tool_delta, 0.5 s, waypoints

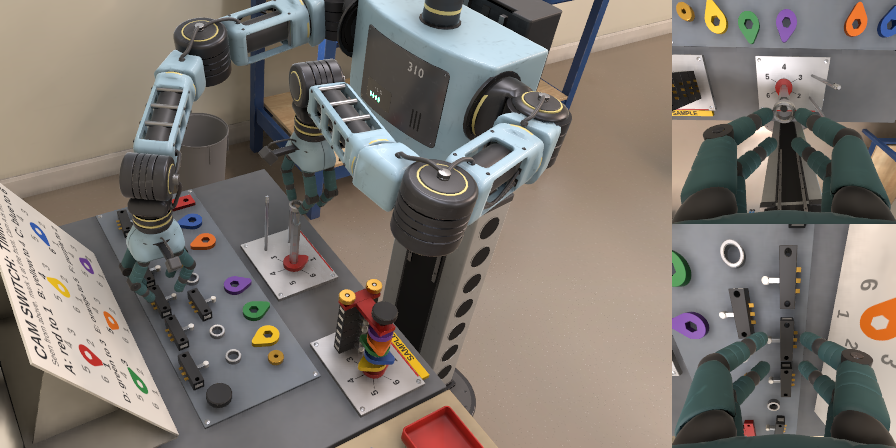R -218 828 775, 0 100 0, -84 0 -54, 32, tips 19 -24 131, 19 24 131, -19 25 131, -19 -24 131. L 15 721 895, 0 100 0, -53 0 85, 21, tips 19 19 131, 19 -19 132, -19 -15 130, -19 16 131. Camera 887, 6 65 75, 100 -9 0

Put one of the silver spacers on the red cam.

R499504522500500501494t500503499i500496499m500496499r500504499 L499500523502500500486t500498499i500504499m500500500r500500500
